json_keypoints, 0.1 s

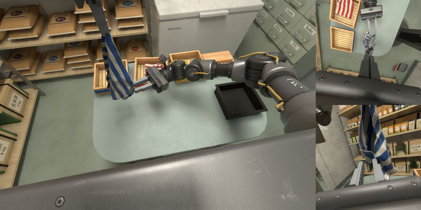R 472 12 215, -34 94 8, 94 34 0, 22. L 490 60 461, 0 0 -100, -100 2 0, 2. Camera 115 -12 686, 48 -9 -87, -18 -98 0
{"right": {"points": [513.0, -100.1, 205.0, 452.3, 5.0, 214.7, 491.8, 19.5, 214.7]}, "left": {"points": [489.3, 60.0, 581.4, 478.9, 60.0, 461.3, 500.5, 59.6, 461.4]}}

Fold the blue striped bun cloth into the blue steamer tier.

{"right": {"points": [513.5, -101.5, 204.1, 452.7, 3.6, 213.8, 492.2, 18.1, 213.8]}, "left": {"points": [489.3, 59.9, 581.4, 479.7, 59.9, 461.4, 499.7, 59.6, 461.5]}}
